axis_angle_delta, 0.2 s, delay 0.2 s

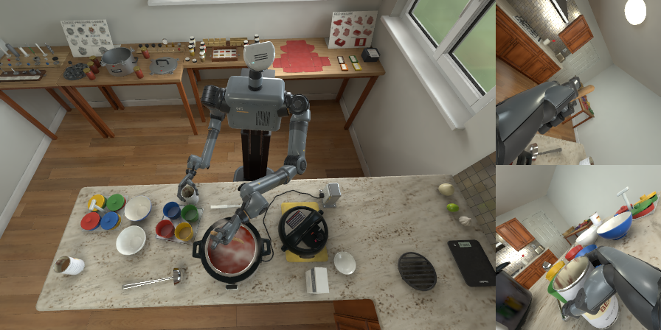R 458 -337 75, 81 52 -27, 55 -84 1, 62, tips 17 3 124, 27 80 125, 6 83 125, -16 85 121. L 744 -116 471, 14 -99 1, -99 -14 7, 0, tips 57 -99 77, 25 -46 57, 6 -44 53, -14 -42 47. Base. Camera 922 70 1272, -51 -7 -86, -11 99 -1

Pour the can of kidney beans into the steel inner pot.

right position: 0.0 0.0 0.0; gripper: 4.8; thumb: 0.0 0.6 0.1; index: 0.0 -0.4 0.0; middle: 0.0 -0.3 0.0; ring: 0.0 -0.1 0.0
left position: -0.8 -1.4 -2.2; rotation: 0.17 0.10 -0.98 7.2; index: 0.0 -0.2 -0.1; middle: 0.0 -0.3 -0.1; ring: 0.0 -0.1 -0.1
base: 0.0 0.0 0.0
